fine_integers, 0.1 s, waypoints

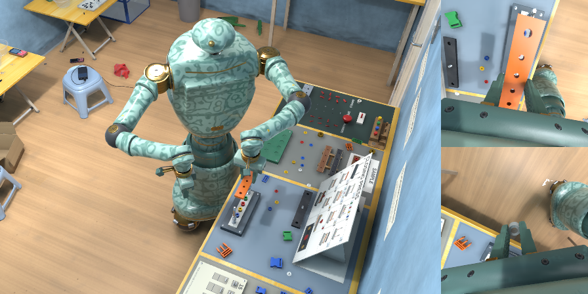R 532 -231 139, 0 -1 -100, -100 -7 0, 18. L 561 15 184, 0 0 -100, -64 -77 0, 35. Base. Camera 1547 -378 1479, -66 19 -73, 27 96 1
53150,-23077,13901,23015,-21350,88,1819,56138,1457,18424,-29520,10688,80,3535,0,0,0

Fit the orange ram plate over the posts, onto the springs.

53119,-23055,13918,23078,-21348,101,0,55409,-2355,18234,-29535,10638,-52,2508,2,25,-6
